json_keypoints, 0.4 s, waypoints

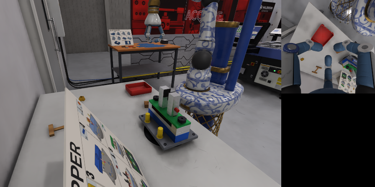R 252 -224 288, 0 0 -100, 13 99 0, 28, tips 0 -22 133, 19 11 133, -19 11 133. Base. Camera 899 411 394, -60 -67 -44, -75 66 2
{"arm": {"points": [252.3, -223.7, 407.8, 249.3, -247.6, 287.8, 255.7, -199.8, 287.9], "thumb": [0.0, -22.3, 132.9], "index": [19.0, 11.2, 132.8], "middle": [-18.9, 11.2, 132.8]}, "base": [0.0, 0.0, 0.000]}

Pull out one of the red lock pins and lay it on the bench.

{"arm": {"points": [335.8, -96.6, 407.4, 324.6, -117.7, 287.3, 347.4, -74.7, 287.5], "thumb": [0.0, -22.8, 132.5], "index": [19.1, 10.6, 132.8], "middle": [-19.1, 10.7, 132.8]}, "base": [-0.1, 0.0, 0.000]}
